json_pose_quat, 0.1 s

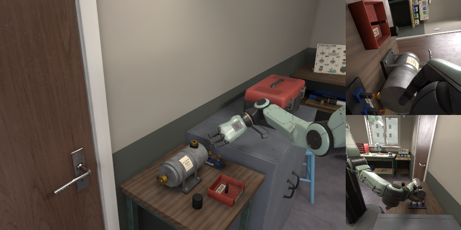R 703 -6 91, 63 34 -70, -35 93 13, 9, tips 19 36 149, 21 76 151, 8 53 89, -13 48 79. Camera -17 660 673, 77 -49 -41, -54 -84 1
{"arm": {"position": [0.703, -0.006, 0.091], "rotation": [0.363, -0.142, 0.912, 0.128], "gripper": 0.009, "thumb": [0.019, 0.036, 0.149], "index": [0.021, 0.076, 0.151], "middle": [0.008, 0.053, 0.089], "ring": [-0.013, 0.048, 0.079]}}

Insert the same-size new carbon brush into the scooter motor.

{"arm": {"position": [0.708, -0.006, 0.077], "rotation": [0.364, -0.141, 0.912, 0.124], "index": [0.020, 0.076, 0.151]}}
